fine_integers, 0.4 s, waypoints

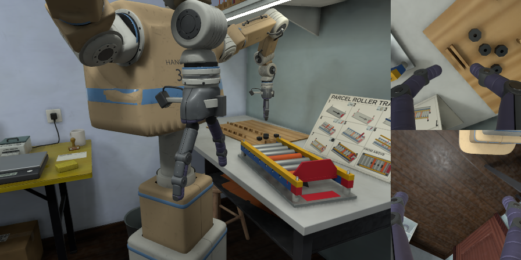R 269 -275 246, 0 0 -100, 0 100 0, 126, tips 0 -74 146, 0 74 147. L 78 690 151, 0 0 -100, -39 92 0, 38, tips 0 27 146, 0 -27 146. Base. Camera 484 -638 428, -52 82 -24, 85 53 -3
26915,-27482,24572,-5,-31413,-11,12610,0,-7440,14611,0,7366,14673,7837,68996,15076,6222,-30776,-18,3794,0,2745,14561,0,-2709,14608,0,0,0

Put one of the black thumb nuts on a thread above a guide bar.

26925,-27511,24557,-15,-31416,-13,12610,0,-7436,14613,0,7360,14675,7851,68974,15092,6219,-30771,-19,3788,0,2753,14559,0,-2720,14602,-1298,3408,332
